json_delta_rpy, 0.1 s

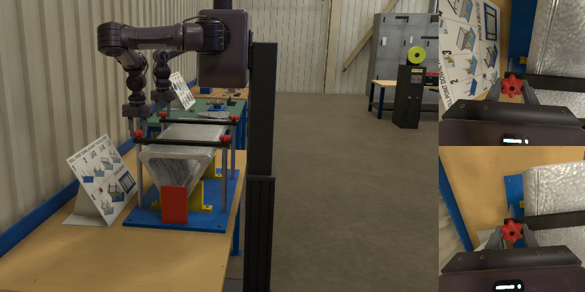R 383 -385 316, -1 0 -100, -100 3 1, 42. L 385 15 313, 0 0 -100, -100 0 0, 42. Base. Camera -123 1587 715, 11 -96 -27, -99 -12 2

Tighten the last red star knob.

{"right": {"rotation": {"roll": 0.0, "pitch": 0.0, "yaw": -12.4}, "grip": 0.30}, "left": {"position": {"x": 0.0, "y": -0.3, "z": -0.1}, "rotation": {"roll": 0.0, "pitch": 0.0, "yaw": -9.7}, "grip": 0.29}}
